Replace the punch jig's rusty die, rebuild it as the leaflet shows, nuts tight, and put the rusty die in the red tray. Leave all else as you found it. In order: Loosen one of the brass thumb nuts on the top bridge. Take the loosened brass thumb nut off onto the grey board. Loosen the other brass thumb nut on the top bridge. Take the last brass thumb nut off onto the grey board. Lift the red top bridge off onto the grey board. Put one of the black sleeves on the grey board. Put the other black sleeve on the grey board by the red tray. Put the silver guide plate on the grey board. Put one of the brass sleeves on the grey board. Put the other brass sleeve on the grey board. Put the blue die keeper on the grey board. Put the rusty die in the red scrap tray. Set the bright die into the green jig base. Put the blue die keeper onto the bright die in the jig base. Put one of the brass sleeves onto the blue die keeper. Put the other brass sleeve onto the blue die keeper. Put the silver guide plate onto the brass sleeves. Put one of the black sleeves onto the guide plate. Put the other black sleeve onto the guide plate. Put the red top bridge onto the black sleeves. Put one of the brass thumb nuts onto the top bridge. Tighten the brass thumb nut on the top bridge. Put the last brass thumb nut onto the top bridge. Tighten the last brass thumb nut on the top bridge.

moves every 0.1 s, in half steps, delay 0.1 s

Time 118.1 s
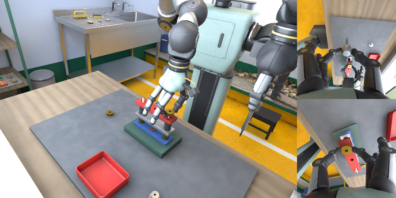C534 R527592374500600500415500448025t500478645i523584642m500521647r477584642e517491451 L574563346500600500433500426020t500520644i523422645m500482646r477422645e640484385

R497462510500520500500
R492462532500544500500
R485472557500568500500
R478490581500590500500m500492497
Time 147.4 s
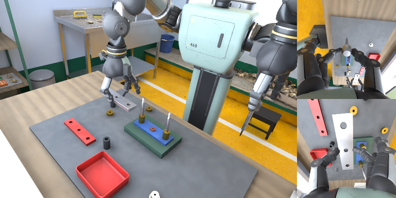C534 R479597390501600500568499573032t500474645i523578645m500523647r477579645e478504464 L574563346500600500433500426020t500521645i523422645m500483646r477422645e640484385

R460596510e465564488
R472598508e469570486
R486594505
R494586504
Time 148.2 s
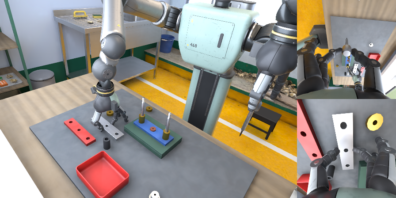C534 R472628392500600500568500573032t500474645i523578645m500523647r477578645e470524460 L574563346500600500433500426020t500521645i523422645m500483646r477422645e640484385

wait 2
R502500504t500514496m500478492
Rt500503499m500494499
Rt500499500m500501500
hold
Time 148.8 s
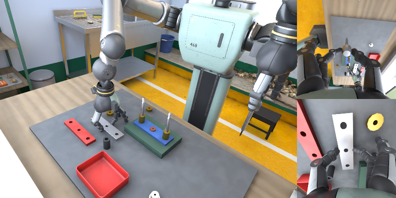C534 R472628392500600500568500573033t500472645i523578645m500523647r477578645e470524460 L574563346500600500433500426020t500521645i523422645m500483646r477422645e640484385

R500500502t500500499m500501500
R500496502t500499500m500501500
R502472502t500497500m500504500
R504440504t500493500i500510495m500510500r500510495
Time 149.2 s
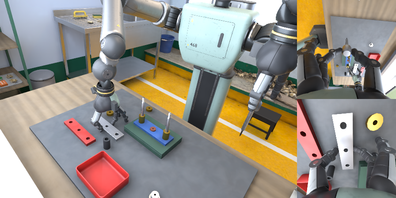C534 R472626392500600500568500573037t500470645i523578645m500525647r477578645e470523461 L574563346500600500433500426020t500521645i523422645m500483646r477422645e640484385

R512412505t500493500i500514492m500509500r500514492
R524396505t500496500i500514492m500505500r500517489
R540396506i500513491r500515489
R554404507i500511492r500511492
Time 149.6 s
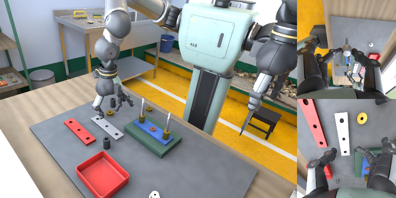C534 R477605392500600500568500573050t500465645i523593637m500533647r477594636e473512465 L574563346500600500433500426020t500521645i523422645m500483646r477422645e640484385

R567416508i500509493r500507495e530450504
R581426510i500506495r500504497e540444502
R593442513r500502498e542450498
R593462513e534468492
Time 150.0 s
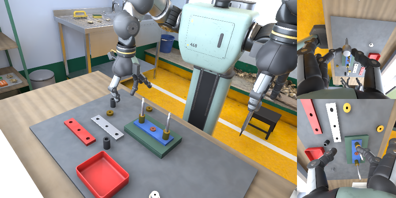C534 R494590394500600500568500573050t500465645i523602630m500533647r477601630e480500466 L574563346500600500433500426020t500521645i523422645m500483646r477422645e640484385

R571488510
R544506508
R520510505
hold
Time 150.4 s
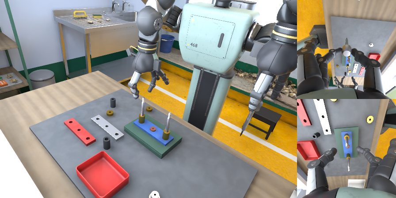C534 R505589395500600500568500573050t500465645i523602629m500533647r477602629e482499464 L574563346500600500433500426020t500521645i523422645m500483646r477422645e640484385

hold
hold
R500518504t500501500m500498500
R500540502t500505500m500495500
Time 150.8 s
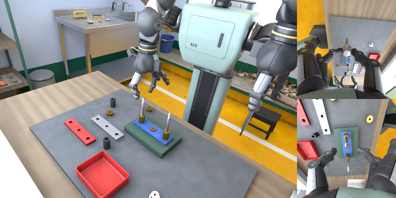C534 R506591395500600500568500573050t500465645i523602629m500533647r477602629e482500464 L574563346500600500433500426020t500521645i523422645m500483646r477422645e640484385

R500562502m500495500
R500574502m500495500
R500576502t500505500m500494500
R500566502498498500500t500505500m500494500
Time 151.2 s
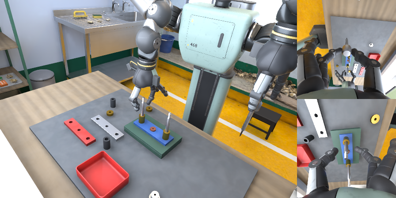C534 R505606394500600500568499573040t500470645i523602629m500527647r477602629e479509460 L574563346500600500433500426020t500521645i523422645m500483646r477422645e640484385

R500550504m500495500
R500532504t500505500m500494500e501514490
R500516504t500505500m500494500e504506494
Rm500494500
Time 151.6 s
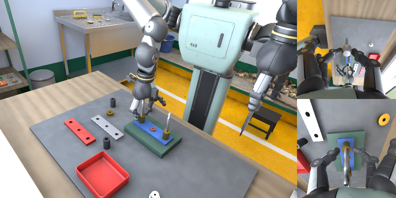C534 R506614394500600500568500573026t500476645i523602629m500519647r477602629e478512458 L574563346500600500433500426020t500521645i523422645m500483646r477422645e640484385

Rt500504500m500494500
Rt500504500m500494500
Rt500504500m500499499
Rt500502499m500495498
Rt500504498i500497503m500490496r500497503
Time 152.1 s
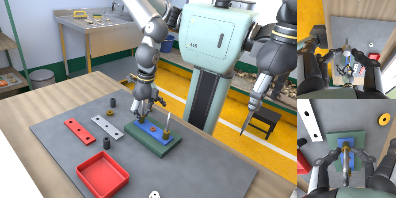C534 R506614394500600500568500573021t500478645i523602629m500517647r477602629e478512458 L574563346500600500433500426020t500521645i523422645m500483646r477422645e640484385

Rt500507497i500494505m500485494r500494505
R500494502i500494505r500494505
R498476502t500508498i500494505r500494505
R498454502i500494505r500494505
